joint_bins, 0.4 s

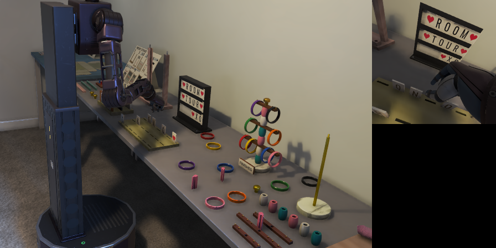R joints -9 25 -35 116 -4 -55 60, 361 -49 101, 6 35 -93, 99 -12 2, 7, tips 13 25 105, 13 53 105, 5 36 62, -9 34 55, -18 33 50. Torso joints 783. Base. Camera -499 -1739 738, 49 80 -35, 86 -51 6

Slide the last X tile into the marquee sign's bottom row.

98 94 103 136 70 117 134 23 128 128 128 128 128 128 128 128 128 128 128 128 128 128 128 129 128 128 128
